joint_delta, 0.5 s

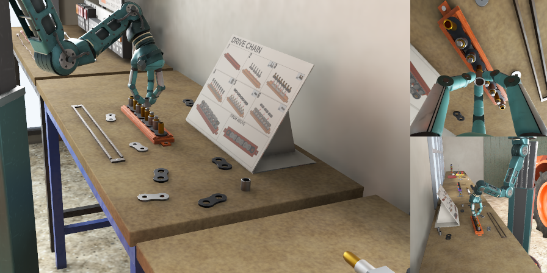R joints 27 17 99 -42 -107 -110, 391 -242 90, 0 0 -100, 40 92 -1, 16, tips 0 -15 152, 15 9 152, -15 9 152. Torso joints 743. Base. Camera -1065 -699 551, 92 18 -35, 20 -98 4

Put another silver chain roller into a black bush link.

R499500490501510497486t500511495i484491491m516491491 B500500500
